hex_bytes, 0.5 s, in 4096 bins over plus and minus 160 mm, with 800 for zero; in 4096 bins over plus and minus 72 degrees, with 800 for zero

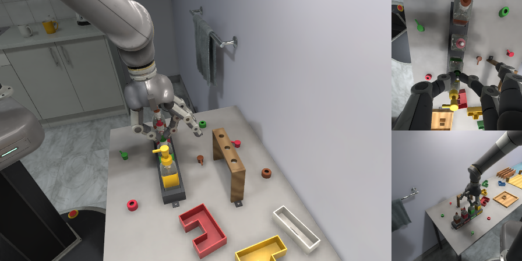R -122 419 511, 6 100 3, 96 -6 29, 4, tips 0 -13 174, 30 96 176, 0 14 177, -30 95 177. Base. Camera 578, -4 63 78, 100 7 0

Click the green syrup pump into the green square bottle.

7FE7EE8A4800800800FFF800800800800800800800800800800800800800800800
